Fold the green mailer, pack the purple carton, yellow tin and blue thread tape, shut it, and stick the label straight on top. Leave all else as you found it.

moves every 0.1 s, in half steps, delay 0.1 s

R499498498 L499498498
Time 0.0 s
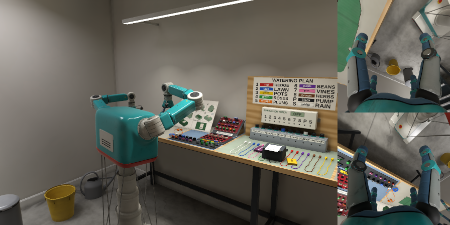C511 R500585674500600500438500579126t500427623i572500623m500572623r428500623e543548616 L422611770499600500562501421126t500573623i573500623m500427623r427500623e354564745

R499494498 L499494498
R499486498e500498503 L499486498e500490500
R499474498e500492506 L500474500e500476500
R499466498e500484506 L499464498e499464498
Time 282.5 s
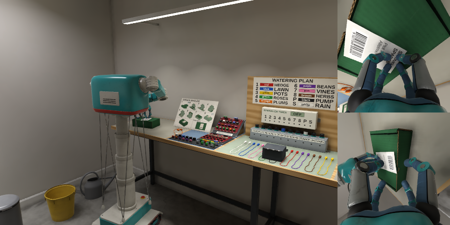C511 R437610816535572561413549491059t500464623i538500624m500536623r463500623e490557781 L447624854501600501417500556019t500516623i517500623m500483623r483500623e376561843

R551480458e547470494 L489486491t500507503m500499501
L482480476t500505502m500501499r498500501
R500496497 L478486469t500498499i500500499m500502499r502500499
L480500467t500494498m500502499r504500499
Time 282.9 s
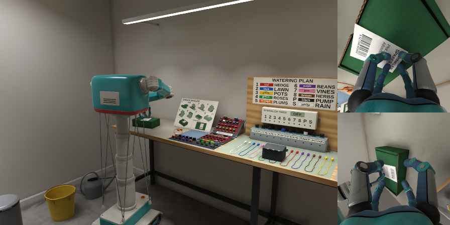C511 R448606807535572561413549491059t500464623i537500624m500536623r463500623e501552779 L446621852500600501417500556028t500523626i517500624m500481624r479500625e374561844

L486514478
L494522490r502500499
L499514496
hold
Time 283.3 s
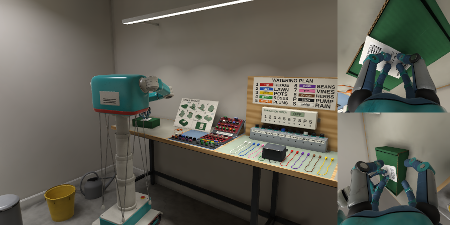C511 R448606807535572560413549492059t500464623i537500624m500536623r463500623e501552779 L443624847500600501417500556021t500517624i517500623m500483623r483500623e371563844

L499496496
L496486493
L493480485t500500499
L486480475
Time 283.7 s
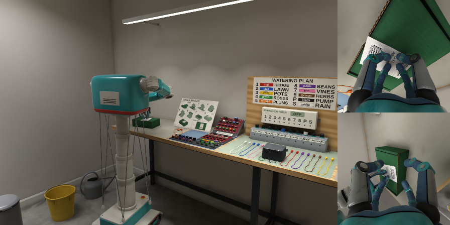C511 R448607807535572560413549491059t500464623i537500624m500536623r463500623e501552779 L442623847500600501417500556021t500517624i517500623m500483623r483500623e370563844

L482490470
L482502473
L489514481
L495522491t500500501
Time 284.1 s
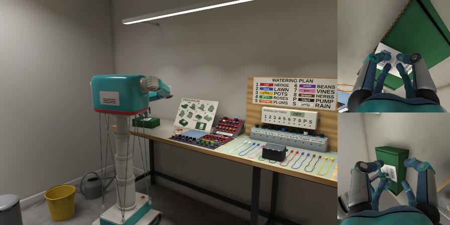C511 R448606807535572560413549491059t500464623i537500624m500536623r463500623e501552779 L439621841500600501417500556021t500517623i517500623m500483623r483500623e367564845

L499518496
hold
L499494498i501500501
L499482498
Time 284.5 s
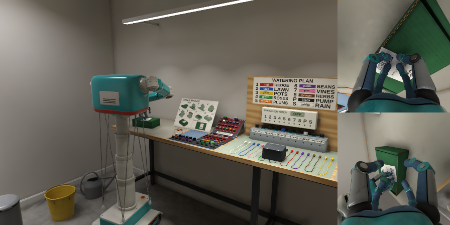C511 R448606807535572561413549492059t500464623i537500624m500536623r463500623e501552779 L439624840500600501417500556020t500517623i516500622m500483623r483500623e367565844

L500478500
hold
hold
hold
